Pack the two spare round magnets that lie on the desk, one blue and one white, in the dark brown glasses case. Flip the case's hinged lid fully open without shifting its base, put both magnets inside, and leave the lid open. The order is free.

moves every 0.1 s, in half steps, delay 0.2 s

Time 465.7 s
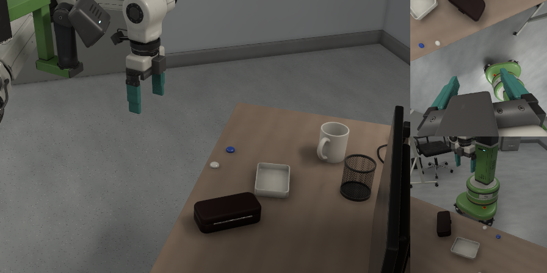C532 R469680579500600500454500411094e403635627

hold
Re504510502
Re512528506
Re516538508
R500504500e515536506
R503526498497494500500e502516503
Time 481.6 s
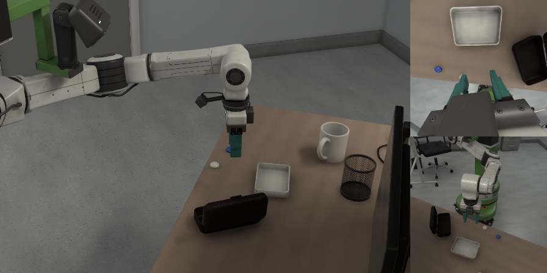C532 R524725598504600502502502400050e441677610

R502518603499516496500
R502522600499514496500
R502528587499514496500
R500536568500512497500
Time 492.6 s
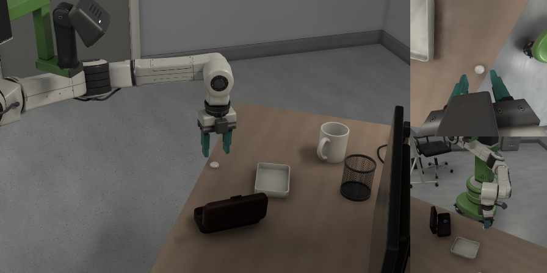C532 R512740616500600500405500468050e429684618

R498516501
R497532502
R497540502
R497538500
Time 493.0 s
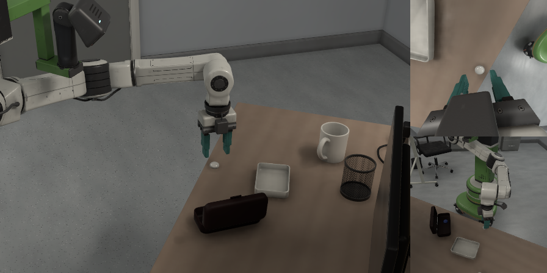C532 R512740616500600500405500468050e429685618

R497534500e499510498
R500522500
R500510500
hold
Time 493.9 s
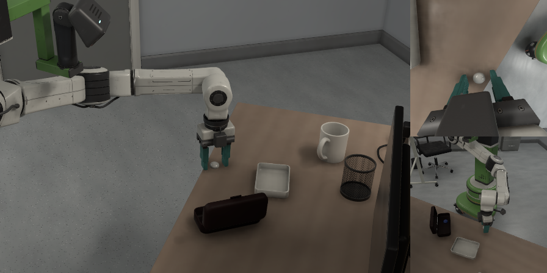C532 R512750616500600500405500468050e429689617

R500498500500500500460
R500498500500500500462
R500500500
hold
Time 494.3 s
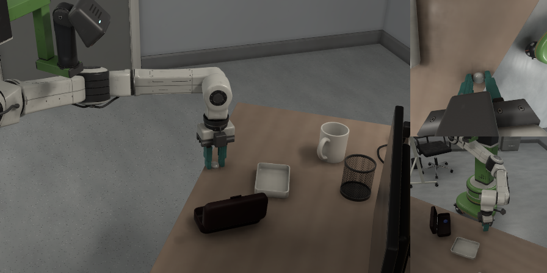C532 R512750616500600500405500468029e429689617

hold
R500488500
R500466500
R501440494
R504418482
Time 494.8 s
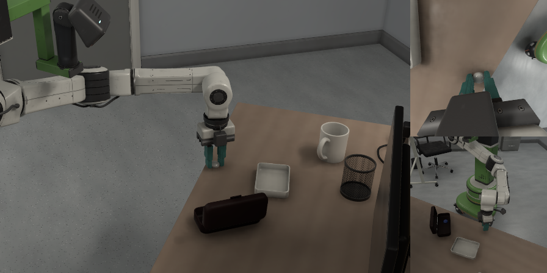C532 R512749616500600500405500468025e429689617

R510420457
R516440429
R520466408e531484481
R522484399e537492473
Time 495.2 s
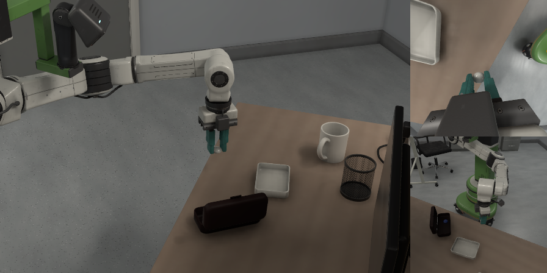C532 R513733610501600500405501468025e430682618

R523496396e543500467
R524498395e542504462
R524498398e544504458
R522500399e544504456
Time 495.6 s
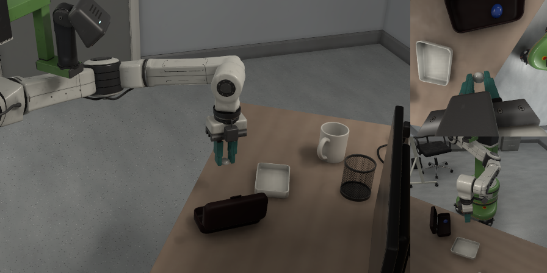C532 R518730588500600500405500468025e438680612

R518508410e539502459
R518514425
R512520447
R506526472
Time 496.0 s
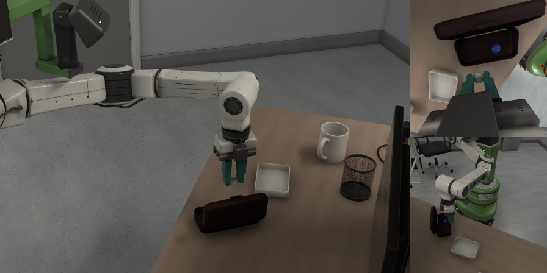C532 R522731568500600500405500468025e447681603

R503522490
hold
hold
hold
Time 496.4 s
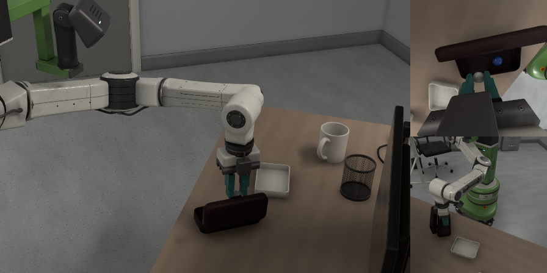C532 R524736562500600500405500468025e450683599

hold
hold
R498500501
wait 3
R502512496
R504524492
R503538490500498500500
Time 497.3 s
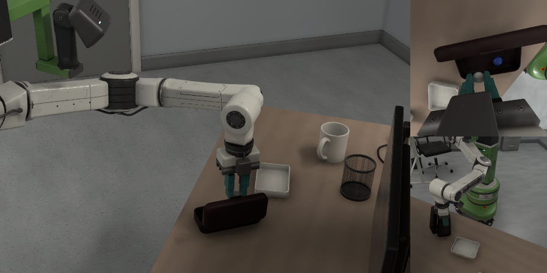C532 R524736563500600500405500468025e450684599

R501542494
R500542497
R500534500
R500524500
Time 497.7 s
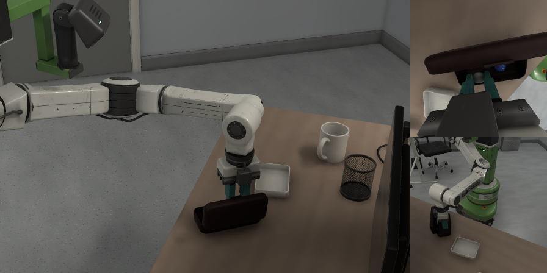C532 R524743561500600500406500467025e450687598

R500518500
R500510500
hold
hold
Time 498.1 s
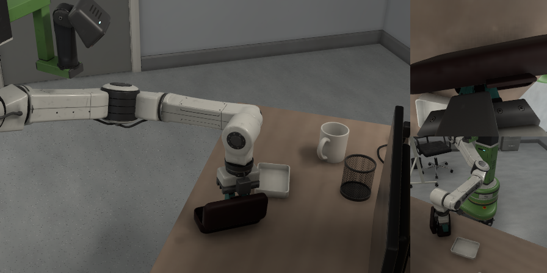C532 R524749561500600500405500467025e450691597

R500500500500500500525
hold
hold
hold
hold
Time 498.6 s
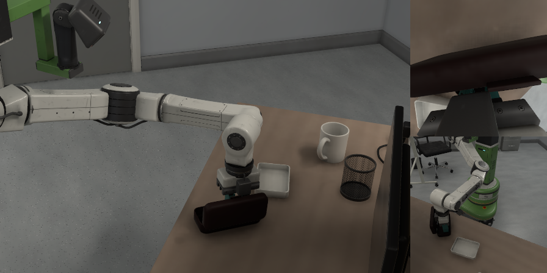C532 R524749561500600500405500467025e450691597

hold
hold
hold
R500484500
R500458500
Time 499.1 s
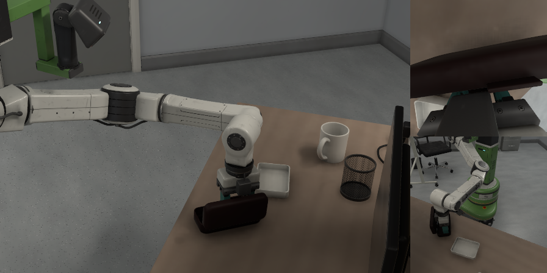C532 R524750561500600500405500467050e450691597

R498430504e501462512
R498410507e501450514
R494406512e499450516
R492418519e495458516
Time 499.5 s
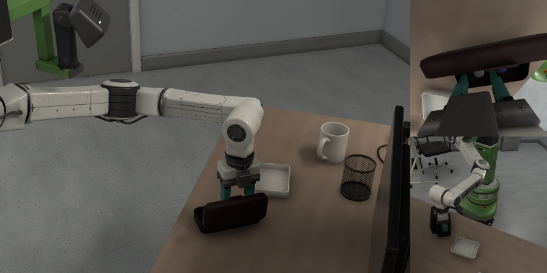C532 R524742561500600500406500467050e450687598

R491438525e492468516
R492456522e494482512
R495474514e497498505
R498488507
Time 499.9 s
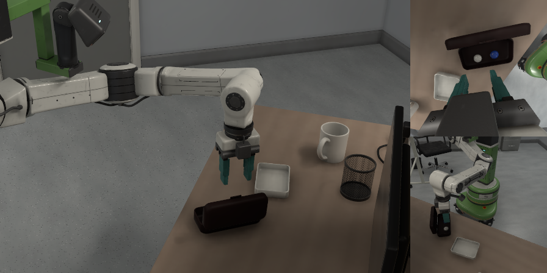C532 R523724565500600500406500467050e449678601

hold
hold
hold
hold
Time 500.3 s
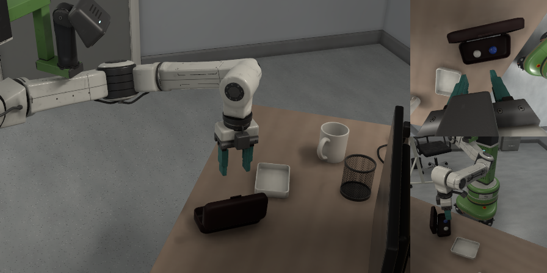C532 R522721567500600500405500467050e449677602

hold
R500500497
hold
hold
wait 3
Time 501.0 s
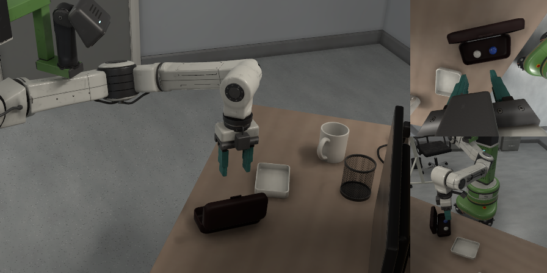C532 R522721567500600500405500467050e449677602

hold
hold
hold
hold
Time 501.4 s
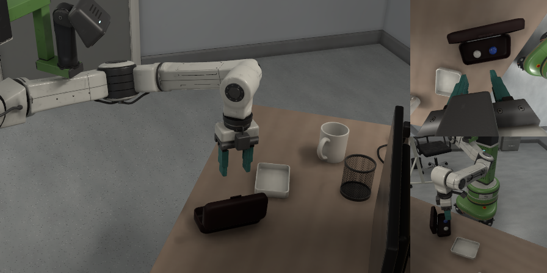C532 R522721567500600500405500467050e449677602

hold
hold
hold
hold
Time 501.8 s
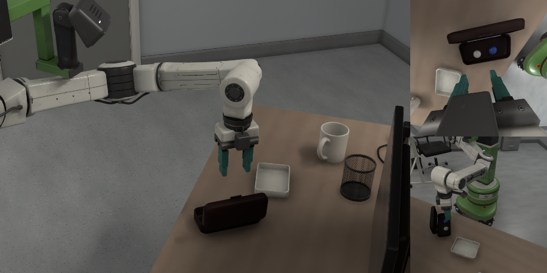C532 R522721567500600500405500467050e449677602

done
